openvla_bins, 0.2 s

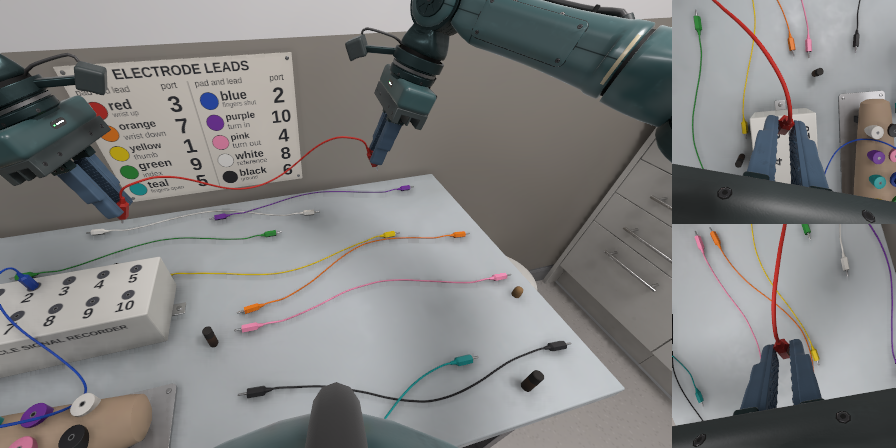R 67 -116 496, -30 73 61, -12 -67 73, 13. L -291 -27 398, 29 73 62, -5 66 -75, 13. Base. Head 0 42. Camera 485, 0 -74 -67

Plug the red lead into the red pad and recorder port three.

100 124 122 125 111 152 0 110 126 120 126 150 109 1 128 128 128 128 128
